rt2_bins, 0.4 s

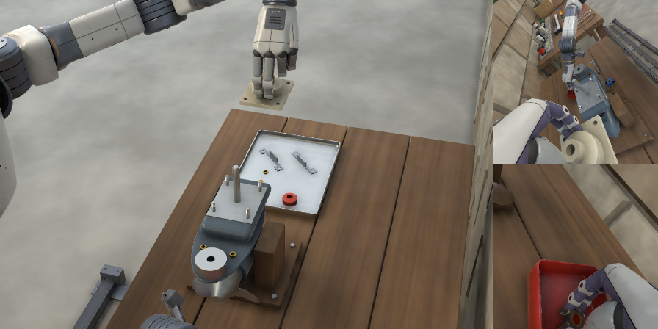R 606 -163 22, 0 0 -100, 90 45 0, 15, tips 15 29 124, 23 56 126, 7 62 125, -10 42 56, -22 42 51. L 560 289 323, 0 0 -100, -4 100 0, 51, tips 15 -13 124, 24 -78 125, 6 -79 125, -10 -43 56, -22 -42 51. Base. Camera 767 -799 1012, -18 76 -62, 98 20 -3

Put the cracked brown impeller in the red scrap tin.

0 128 128 128 128 128 128 203 126 119 130 129 134 130 128 134 130 128 128 128 128 128 128 128 128 128 128 128 128 161 128 128 128 128 128 128 128 128 128 128 128 128 128 128 128 128 128 128
